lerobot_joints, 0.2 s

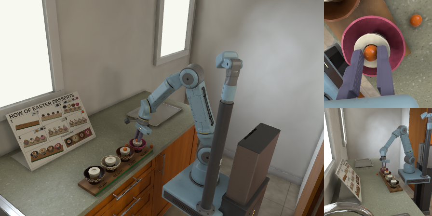R joints -23 15 -11 127 28 41 74, 438 149 96, 8 34 -94, 97 -24 0, 20. Torso joints 511. Base. Camera -422 1034 884, 56 -71 -43, -76 -64 7
{"j1.pos": -22.6, "j2.pos": 14.9, "j3.pos": -11.0, "j4.pos": 126.8, "j5.pos": 27.6, "j6.pos": 41.2, "j7.pos": 74.2, "grip.pos": 28, "t1.pos": 510.8, "forward.pos": 0.0, "left.pos": 0.0, "turn_left.pos": 0.0}

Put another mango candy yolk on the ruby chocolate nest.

{"j1.pos": -22.4, "j2.pos": 15.1, "j3.pos": -10.9, "j4.pos": 126.9, "j5.pos": 28.1, "j6.pos": 40.9, "j7.pos": 73.9, "grip.pos": 28, "t1.pos": 510.8, "forward.pos": 0.0, "left.pos": 0.1, "turn_left.pos": 0.0}
